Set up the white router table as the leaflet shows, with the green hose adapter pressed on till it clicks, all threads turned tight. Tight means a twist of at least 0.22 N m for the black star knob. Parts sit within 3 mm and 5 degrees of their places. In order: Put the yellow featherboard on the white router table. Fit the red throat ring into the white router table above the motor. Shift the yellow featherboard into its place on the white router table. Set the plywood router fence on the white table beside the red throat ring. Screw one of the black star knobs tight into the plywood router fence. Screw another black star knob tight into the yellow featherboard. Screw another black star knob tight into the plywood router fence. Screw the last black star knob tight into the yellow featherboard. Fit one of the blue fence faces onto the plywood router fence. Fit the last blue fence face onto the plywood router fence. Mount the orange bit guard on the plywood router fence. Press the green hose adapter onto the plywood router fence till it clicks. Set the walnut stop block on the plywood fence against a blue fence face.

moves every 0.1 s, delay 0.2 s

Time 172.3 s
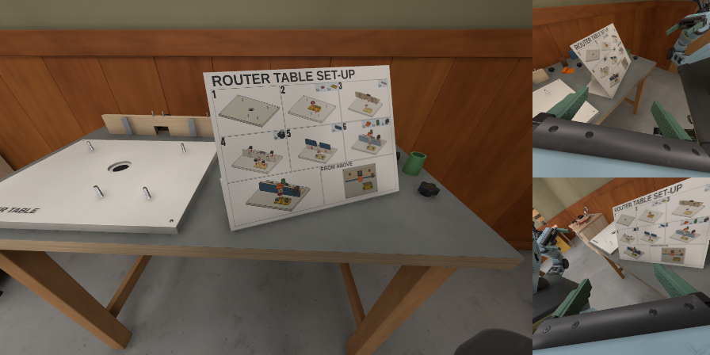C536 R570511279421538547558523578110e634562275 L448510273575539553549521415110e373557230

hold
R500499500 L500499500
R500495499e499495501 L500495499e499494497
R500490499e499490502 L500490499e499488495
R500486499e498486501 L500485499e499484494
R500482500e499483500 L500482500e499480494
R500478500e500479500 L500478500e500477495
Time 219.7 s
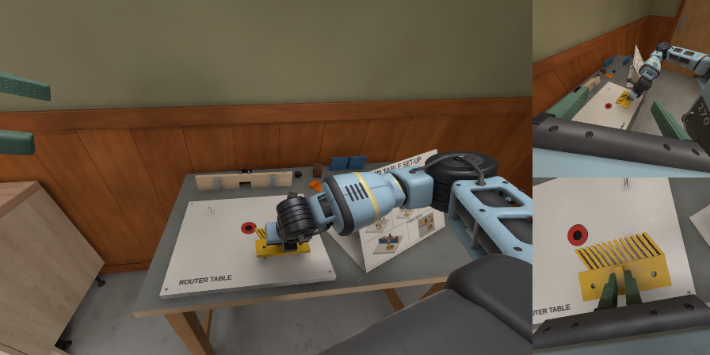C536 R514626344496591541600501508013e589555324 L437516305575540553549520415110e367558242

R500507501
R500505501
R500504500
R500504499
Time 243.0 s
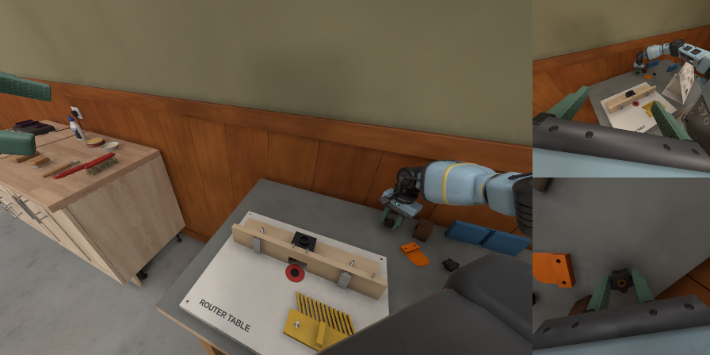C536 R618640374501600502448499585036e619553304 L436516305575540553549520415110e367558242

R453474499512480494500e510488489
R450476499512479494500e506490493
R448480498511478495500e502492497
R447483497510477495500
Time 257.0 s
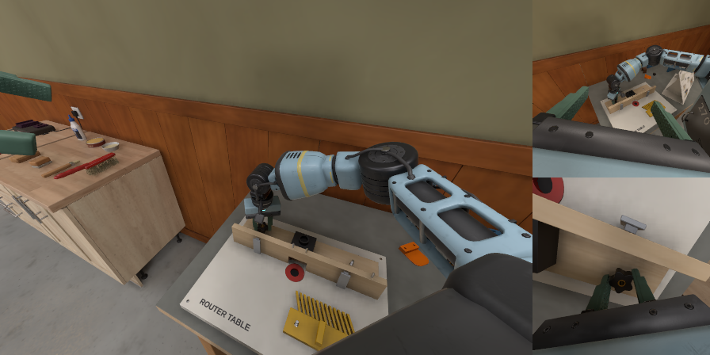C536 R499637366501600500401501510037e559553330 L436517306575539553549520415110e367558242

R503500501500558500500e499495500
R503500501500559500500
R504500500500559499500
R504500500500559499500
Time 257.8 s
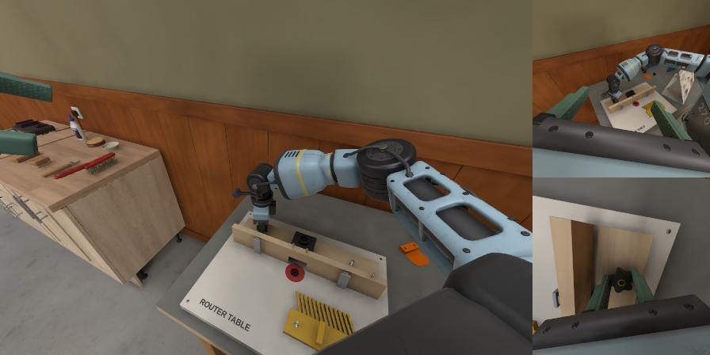C536 R499637367500600500529500596036e558551329 L436517306575540553549520415110e367558242

R504500497499558499500
R504500497499558499500
R504500497499558499500
R503500497499558500500e497494500
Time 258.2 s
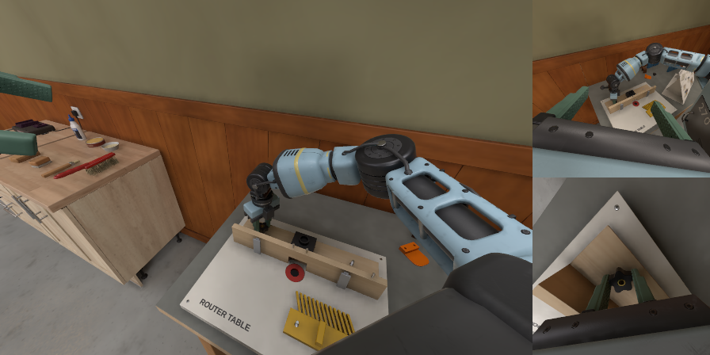C536 R499637367500600500592499539036e557549329 L436517306575540553549520415110e367558242

R503500497499558500500
R503501497499558500500
R502501497499558500500
R502501497499559500500
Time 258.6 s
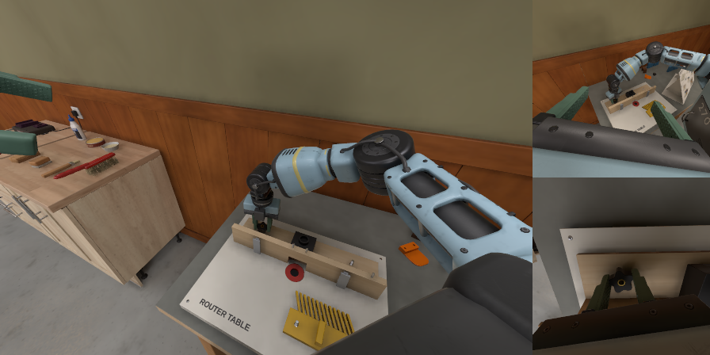C536 R499637367501600500589500455036e556547329 L436517306575540553549520415110e367558242

R502501497499559500500
R502501497499558500500e495492500
R502501498499554500500
R501501498499534500500
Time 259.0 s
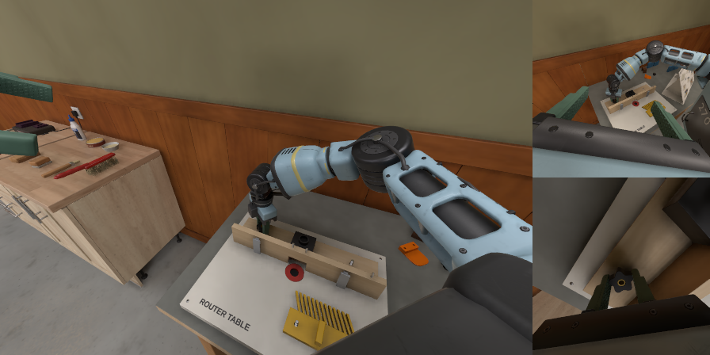C536 R499637367501600500522500402036e554545329 L436517306575540553549520415110e367558242

R501501499499512500500
hold
hold
R501500499499475500510
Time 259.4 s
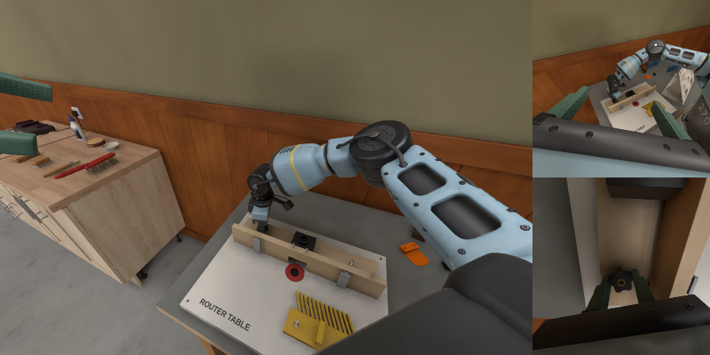C536 R499637367501600500481500402036e553543329 L436517306575540553549520415110e367558242

R501500499499451500500
R500500499500441500500
R500500500500441500500
R500500500500442500500
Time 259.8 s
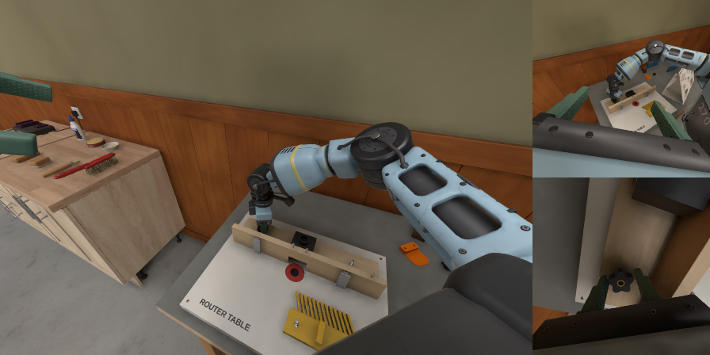C536 R500637366501600499527499404046e555545329 L436517306575540553549520415110e367558242

R500500500500442500500
R500500500500441500500
R500500500500441500500e501502500
R500500500500442500500
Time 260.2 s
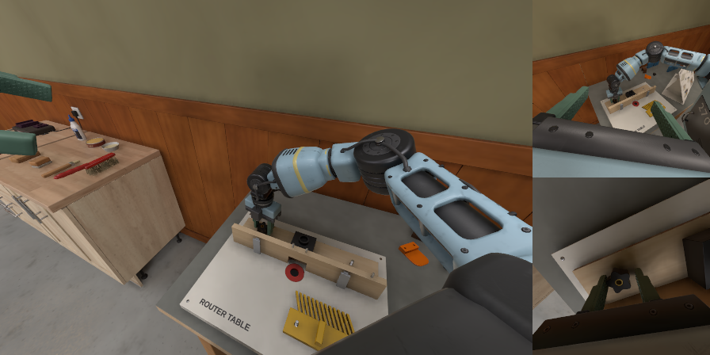C536 R500637366501600500592499460046e557548330 L436517306575540553549520415110e367558242

R499500500500442500500
R500501500499442500500
R500500500499441501500
R500500500500441501500
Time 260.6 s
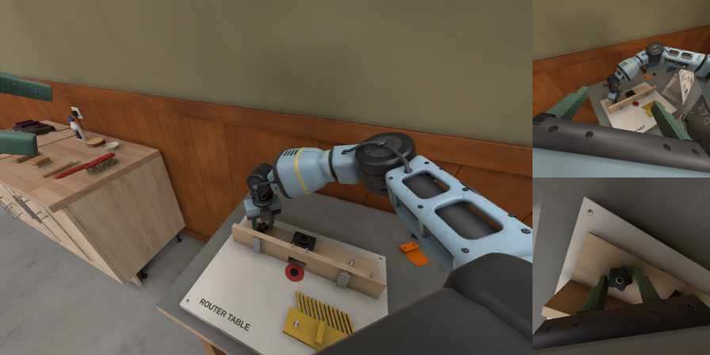C536 R500637366501600500589499546046e557550330 L436517306575540553549520415110e367558242

R499500500501442500500e501501500
R500500500500442500500
R499499500500442500500
R500500500500442500500
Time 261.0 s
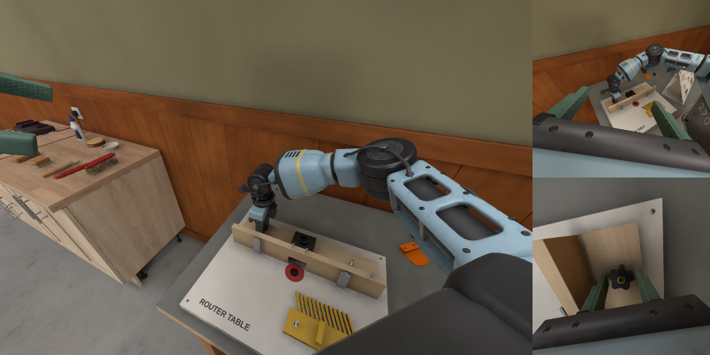C536 R500637366501600500520500598046e558551330 L436517306575540553549520415110e367558242

R500500500500441500500
R500501500500441500500e501501500
R500501500500442500500
R500500500500442500500
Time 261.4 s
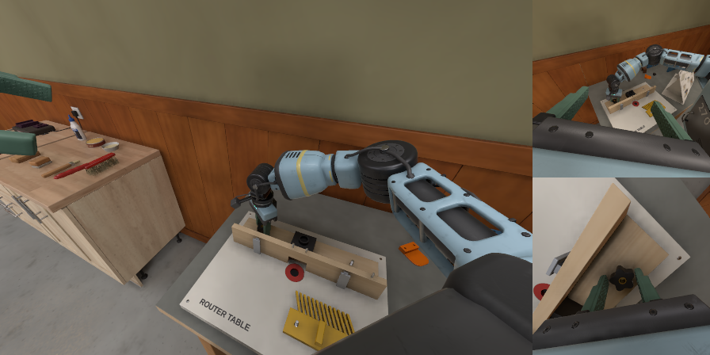C536 R500637366501600500437501578046e559553330 L436517306575540553549520415110e367558242

R500499500500442500500
R500500500500442500500
R500500500500442500500e499500500
R500500500500441500500
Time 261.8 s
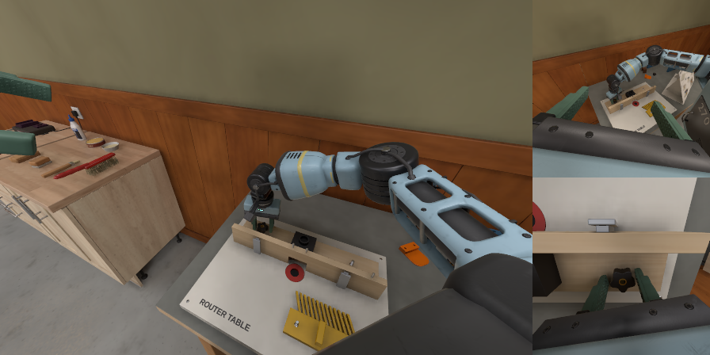C536 R500637366501600500400501501046e560554329 L436517306575540553549520415110e367558242

R500500500500445500500
R501501500500466500500
R500500500
hold
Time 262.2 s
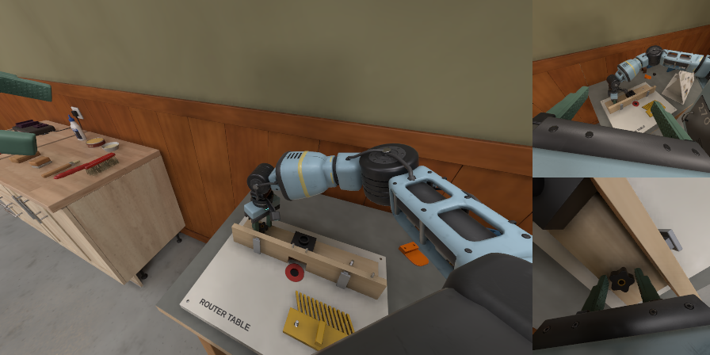C536 R500637366501600500431500428046e560555329 L436517306575540553549520415110e367558242

hold
hold
R500500500500524500488
R500500500500549500500
R500500500499558500500e497496500
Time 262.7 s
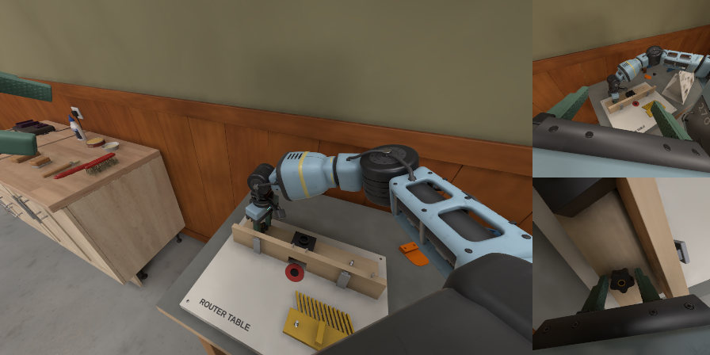C536 R500637366501600500430500428046e560555329 L436517306575540553549520415110e367558242

R500500501499559500500
R501500501500559499500
R502500501500558500495
R502500501500558500500
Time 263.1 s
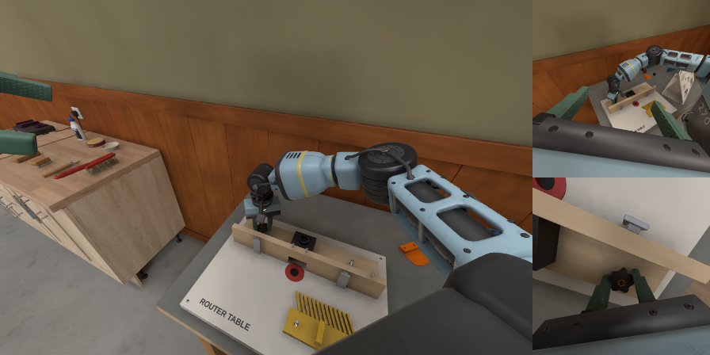C536 R499637366501600499400501507038e559553330 L436517306575539553549520415110e367558242

R503500501500560499500
R503500501500560499500e499495500
R504500500500558499500
R504500500499559499500
